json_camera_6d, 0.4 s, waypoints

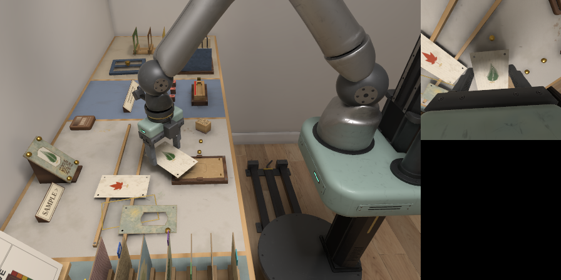R -121 32 795, -1 76 65, 64 -50 58, 76. Base. Camera 574, 1 -78 -63
{"arm": {"position": [-0.121, 0.032, 0.795], "rotation": [-0.764, -0.425, 0.485, 0.645, -0.496, 0.582], "gripper": 0.076}, "base": [0.000, 0.000, 0.000]}

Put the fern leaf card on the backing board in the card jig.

{"arm": {"position": [-0.071, 0.042, 0.783], "rotation": [-0.984, -0.124, 0.131, 0.180, -0.619, 0.764], "gripper": 0.075}, "base": [0.000, 0.001, 0.000]}
